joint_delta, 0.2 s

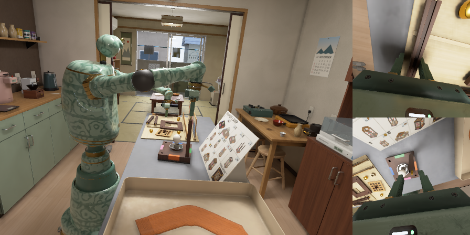R joints 117 47 -100 79 -119 122 7, 542 -326 1129, -2 0 -100, -30 -95 0, 40. L joints 86 52 -103 57 -107 82 -29, 544 477 861, -1 0 -100, -18 -98 0, 36. Torso joints 341. Base. Camera 253 -1278 1405, 20 93 -30, 98 -19 7

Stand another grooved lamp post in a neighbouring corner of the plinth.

R498498500496500499499500 L521509501497507527473499
